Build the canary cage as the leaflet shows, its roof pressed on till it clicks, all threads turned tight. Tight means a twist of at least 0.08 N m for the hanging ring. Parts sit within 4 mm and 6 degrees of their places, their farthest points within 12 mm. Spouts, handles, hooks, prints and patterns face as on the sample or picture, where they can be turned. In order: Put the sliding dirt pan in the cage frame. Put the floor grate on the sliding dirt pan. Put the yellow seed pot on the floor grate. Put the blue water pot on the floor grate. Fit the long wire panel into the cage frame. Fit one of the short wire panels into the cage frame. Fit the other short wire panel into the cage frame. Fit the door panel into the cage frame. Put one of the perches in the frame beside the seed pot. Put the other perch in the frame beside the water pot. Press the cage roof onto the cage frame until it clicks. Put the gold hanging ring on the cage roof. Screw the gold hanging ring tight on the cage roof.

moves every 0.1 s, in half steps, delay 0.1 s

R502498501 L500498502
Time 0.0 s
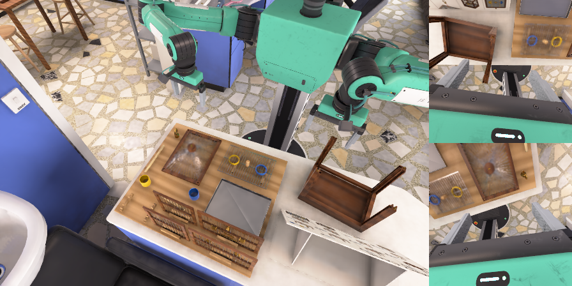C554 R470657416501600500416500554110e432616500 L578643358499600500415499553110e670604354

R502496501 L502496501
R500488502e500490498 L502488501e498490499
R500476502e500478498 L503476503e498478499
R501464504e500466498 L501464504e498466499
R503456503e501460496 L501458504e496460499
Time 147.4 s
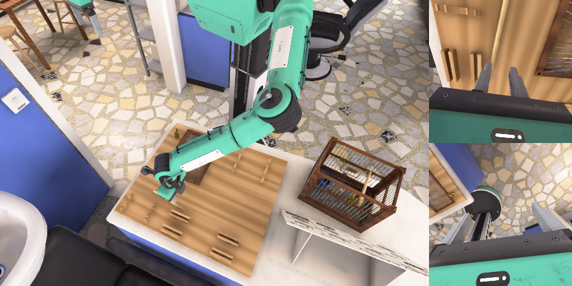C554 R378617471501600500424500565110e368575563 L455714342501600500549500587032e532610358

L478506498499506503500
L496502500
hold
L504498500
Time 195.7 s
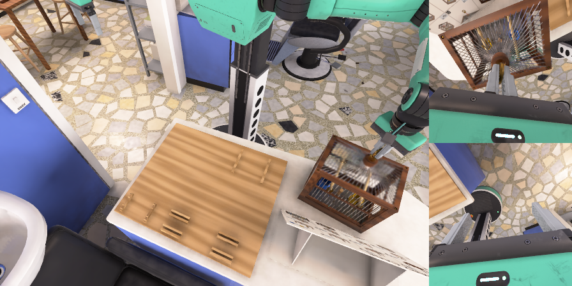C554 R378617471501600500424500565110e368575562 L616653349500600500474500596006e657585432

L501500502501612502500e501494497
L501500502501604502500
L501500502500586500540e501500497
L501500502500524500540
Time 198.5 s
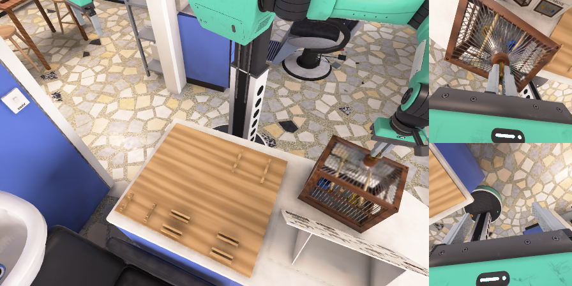C554 R378617471501600500424500565110e368575562 L616653349500600500416500554006e657586432

L501500502500612500500e499496496
L501500502501614502500
L501500502501612502500e500494496
L501500502500612500500e499498496
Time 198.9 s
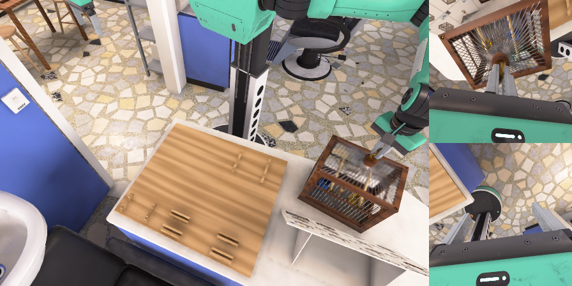C554 R378617471501600500424500565110e368575562 L616653349500600500473500596006e657585432

L499500503501612502500
L501500502501604502500e496496495
L501500502501592502500
L501500502500556500500
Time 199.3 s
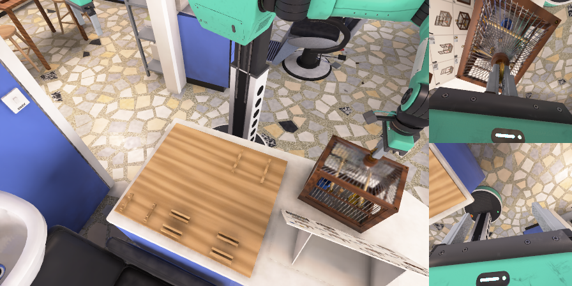C554 R378617471501600500424500565110e368575562 L616653349500600500548500588006e657584432

L501500502500520500500
hold
hold
L501500502500468500540e498506501
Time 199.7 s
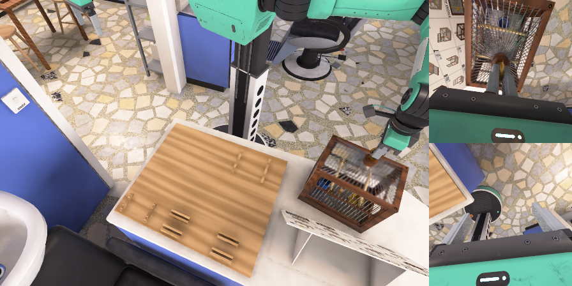C554 R378617471501600500424500565110e368575562 L616653349500600500556500583006e657584432

L501500502500434500540
L501500502500410500540e499504498
L501498502500396500500
L500496504500388500500e498504501
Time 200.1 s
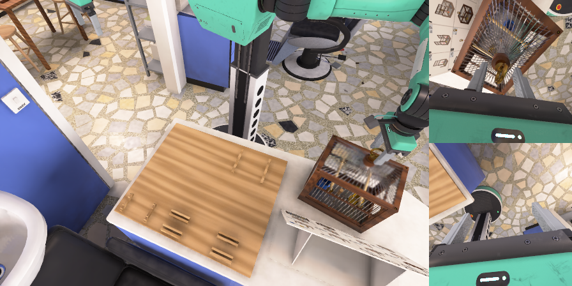C554 R378617471501600500424500565110e368576562 L616653349500600500498500600048e657584432

L500496504500388500500e500506500
L501498504500388500500e500506500
L501498502500388500500e500504500
L501498502500388500500e500506500
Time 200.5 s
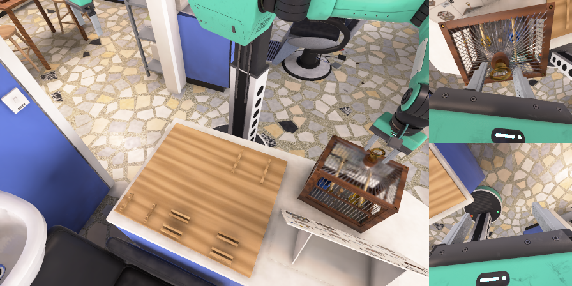C554 R378617471501600500424500565110e368576562 L616653349500600500418500557048e657586432

L501500502500388500500
L501500502500388500500e500506500
L499498503499388498500
L500498504499386498500e501506502
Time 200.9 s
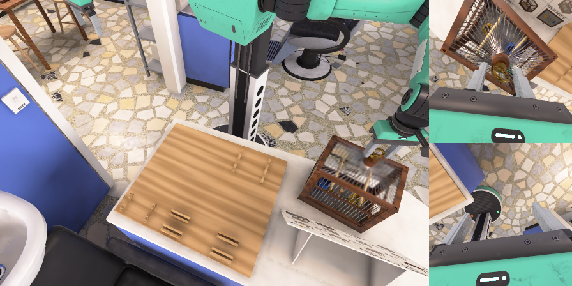C554 R378617471501600500424500565110e368575562 L616653349500600500401500487048e657586432

L501498504498388501500
L501498502498396501500e501506502
L501498502500414500460
L501498502500474500460
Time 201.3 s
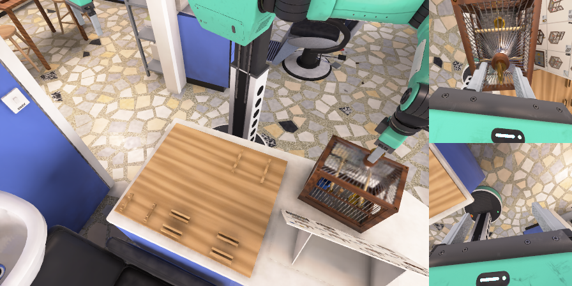C554 R378617471501600500424500565110e368576562 L616653349500600499436500423035e657587432

L501498502500540500465e500500500
L499498503500584500500
L499498503500604500500e499500496
L500498504500610500500
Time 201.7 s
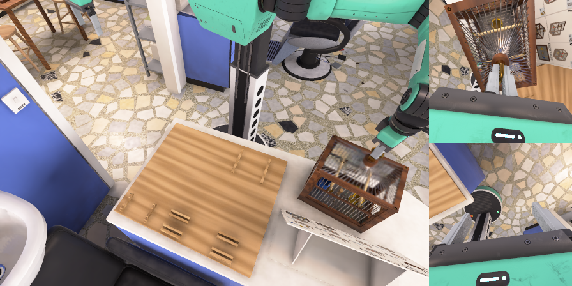C554 R378617471501600500424500565110e368575562 L616653349500600499404500473006e657587432

L500498504501608502500e499500496
L500498504502608499500
L500498504500610500500e498498494
L500498504500610500500
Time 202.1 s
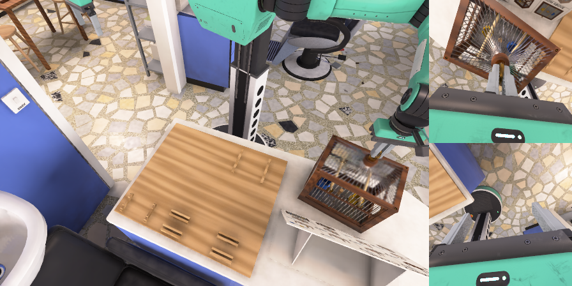C554 R378617471501600500424500565110e368575562 L616653349500600499409500542006e657586432

L501498504502610499500e500494494
L501498504502610499500
L501498504500610500500e499498496
L501498504502610499500
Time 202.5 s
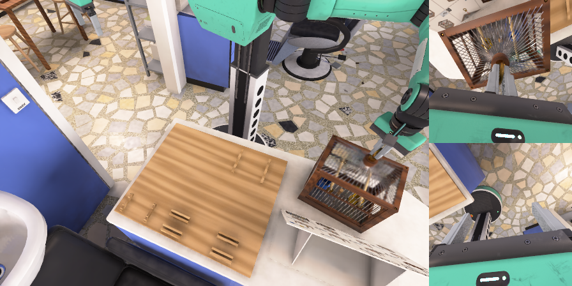C554 R378617471501600500424500565110e368576562 L616653349500600500479500598006e657585432

L501498504502606499500e500498494
L501498504500586500500
L501498502500566500500
L501498502502548499500e500500494
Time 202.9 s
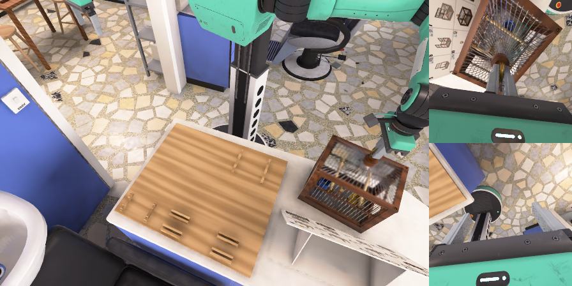C554 R378617471501600500424500565110e368576562 L616653349500600500532500595006e657584432

L501498502500538500500
L501498502500530500500
L501498502502526499500
L501498502500518500500
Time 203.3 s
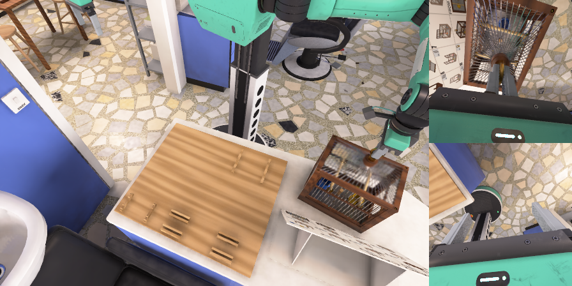C554 R378617471501600500424500565110e368576562 L616653349500600500554500584006e657584432

L501498502500510500500
L501498502500506500500
L501498502500500500500
hold
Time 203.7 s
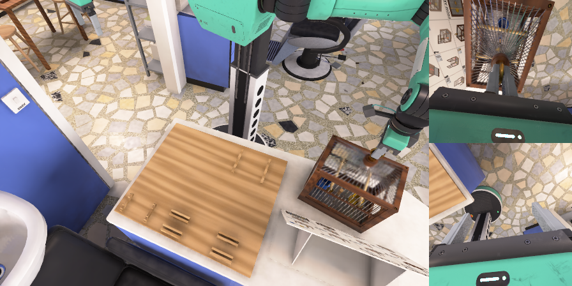C554 R378617471501600500424500565110e368576562 L616653349500600500557500582006e657584432

hold
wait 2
L501498502500500500540
L501498502500500500540
L501498502500500500540
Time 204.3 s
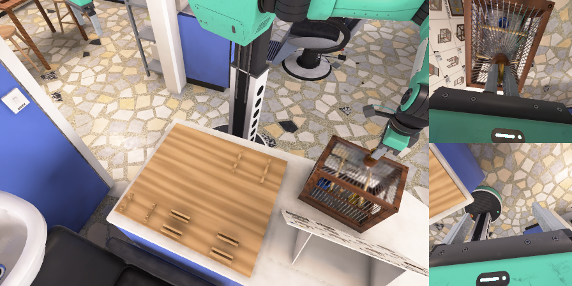C554 R378617471501600500424500565110e368576562 L616653349500600500556500583032e657584432

L501498504500500500528
hold
hold
L499492503
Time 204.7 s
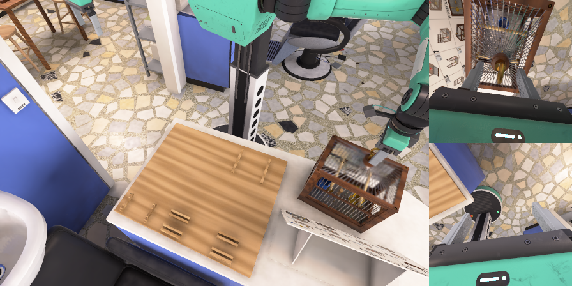C554 R378617471501600500424500565110e368576562 L616653349500600500556500583060e657584432

L499476503
L500458504
L496446510
L488442524e503504514
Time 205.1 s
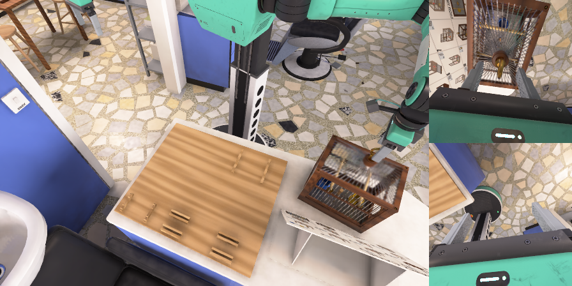C554 R378617471501600500424500565110e368576562 L616646350500600500556500583060e657583433

L475448544
L463458564
L457466577
L457470575e505502539
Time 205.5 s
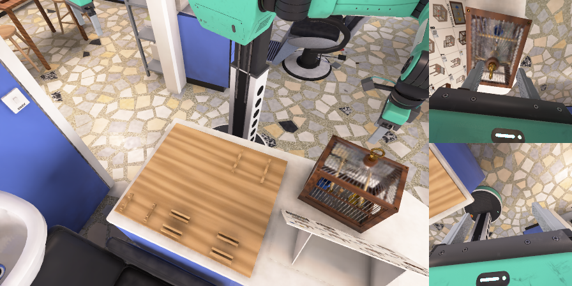C554 R378617471501600500424500565110e368575562 L609636361500600500556500583060e658583441

L465478559
L477486539
L490494519
hold
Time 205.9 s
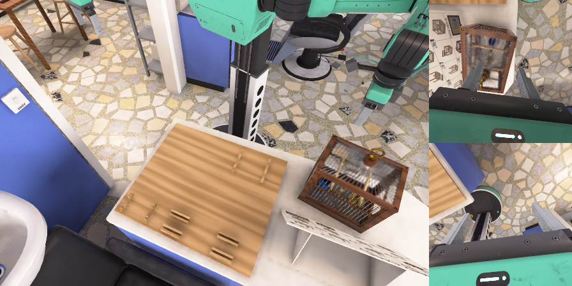C554 R378617471501600500424500565110e368575562 L603633370500600500556500583060e658583445

hold
hold
hold
hold
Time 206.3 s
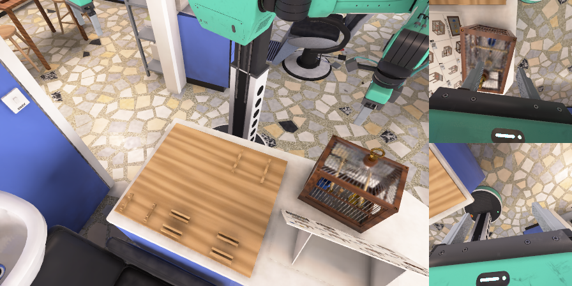C554 R378617471501600500424500565110e368575562 L603633370500600500556500583060e658583445

hold
hold
hold
hold
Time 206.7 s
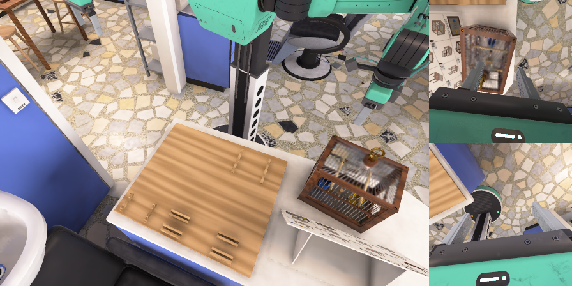C554 R378617471501600500424500565110e368575562 L603633370500600500556500583060e658583445

hold
hold
hold
hold
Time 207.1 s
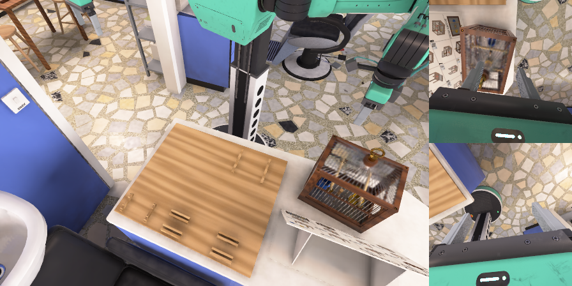C554 R378617471501600500424500565110e368575562 L603633370500600500556500583060e658583445

done
